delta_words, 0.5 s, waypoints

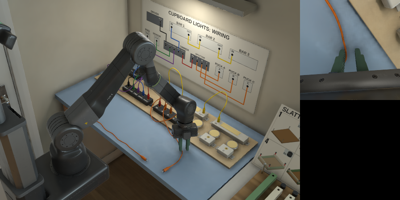R 175 1212 1196, 2 99 -17, 99 0 16, 21. Camera 1233, 1 61 79, 100 -1 0

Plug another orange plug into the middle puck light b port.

R left 5 up 40 near 20 tipnear 9 cw 11 tipleft 3
